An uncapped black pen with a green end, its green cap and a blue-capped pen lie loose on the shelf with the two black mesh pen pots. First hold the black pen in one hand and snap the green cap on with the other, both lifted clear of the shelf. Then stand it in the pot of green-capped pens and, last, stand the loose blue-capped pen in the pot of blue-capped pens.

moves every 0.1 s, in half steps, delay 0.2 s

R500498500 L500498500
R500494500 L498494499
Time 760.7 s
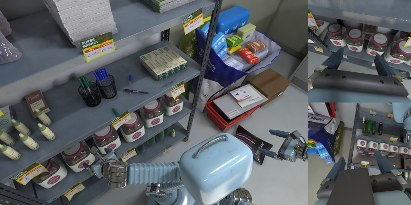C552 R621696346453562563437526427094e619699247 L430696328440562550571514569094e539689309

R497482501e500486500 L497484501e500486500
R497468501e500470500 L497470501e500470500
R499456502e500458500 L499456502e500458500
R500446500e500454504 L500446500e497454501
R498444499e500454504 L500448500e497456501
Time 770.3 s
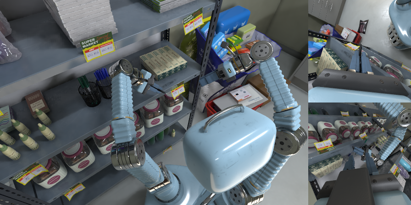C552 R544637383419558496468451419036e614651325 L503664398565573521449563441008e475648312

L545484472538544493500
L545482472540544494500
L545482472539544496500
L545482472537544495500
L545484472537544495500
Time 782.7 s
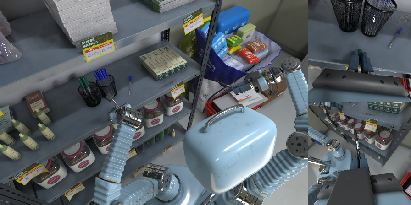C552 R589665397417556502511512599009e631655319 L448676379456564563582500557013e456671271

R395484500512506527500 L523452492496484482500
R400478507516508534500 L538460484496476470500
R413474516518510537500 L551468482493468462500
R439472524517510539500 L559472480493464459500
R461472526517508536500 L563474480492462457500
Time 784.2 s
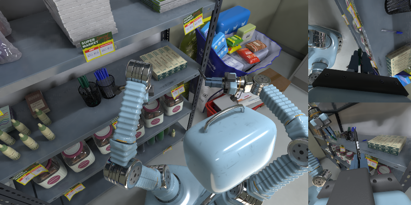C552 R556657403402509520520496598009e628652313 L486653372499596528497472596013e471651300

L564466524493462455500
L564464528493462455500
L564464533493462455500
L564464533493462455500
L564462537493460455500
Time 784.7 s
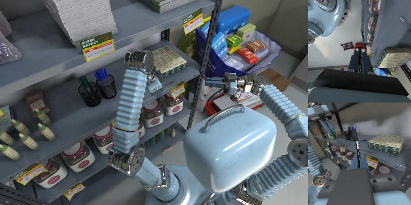C552 R556657403402509520520496598009e628652313 L502645378528592526456488589013e473649310

L562462541493460455500
L561462547493462455500
L561460551494462453500
L562458554495462454500
L561460556494462456500
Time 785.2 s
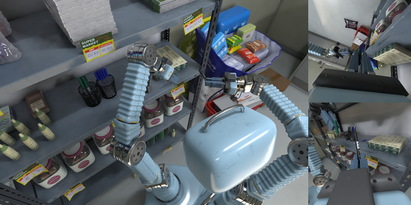C552 R556657403402509520520496598009e628652313 L519636388552579533429518568013e473649317

L557468550494464460500
L550478541496470466500
L541490529498478474500
L533500518498484483500
L521508507500492491500
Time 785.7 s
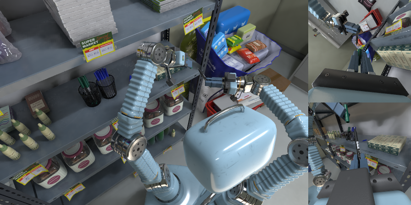C552 R556657403402509520520496598009e628652313 L534628402564560548423549542013e474649321

L512510500
L504506497
hold
hold
hold
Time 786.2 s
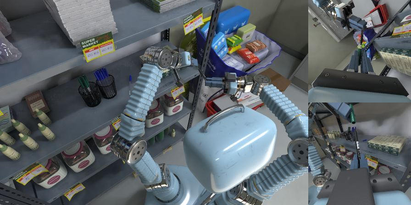C552 R556657403402509520520496598009e628652313 L539630404566554552425555537013e474648318

L502500496
L504504497502500501500
L506508497504500502500
L509512496
L512516495502500501500e507498479
L514520496e507500479
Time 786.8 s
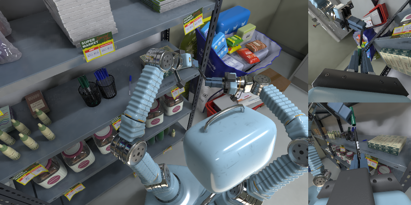C552 R556657403402509520520496598009e628652313 L540631404565554553425554538013e474648317

L516522495
L519524494
L519524494
L518524496
L516522495
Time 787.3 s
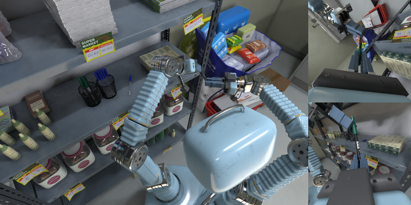C552 R556657403402509520520496598009e628652313 L544638404565554553424554538013e475648313

L514518496
L512514495
L514516496500502500500
L512516495
R492490498499502502500 L512516495
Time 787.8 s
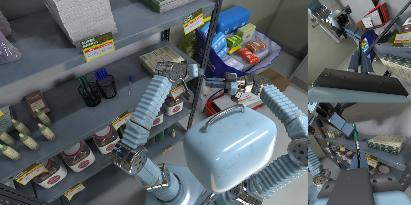C552 R557657403402509520519496598009e628652313 L548642403565553554425554538013e475648310

hold
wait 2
L506508497
L505502496
L499496497
R492488498 L495492497
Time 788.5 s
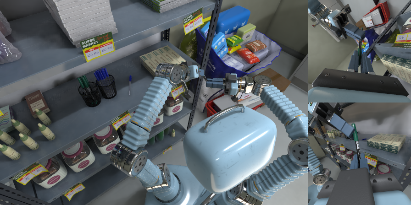C552 R557658403403510520520496598009e628652313 L548643403565552555425554538013e475649309

L494490499
L494490499
L496492498
hold
R501498498500500500500
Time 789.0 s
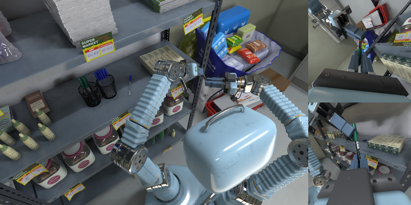C552 R556656403402508520520496598009e628652313 L547641403566554553425554538013e475648311

hold
R501500498500500500521
hold
hold
hold
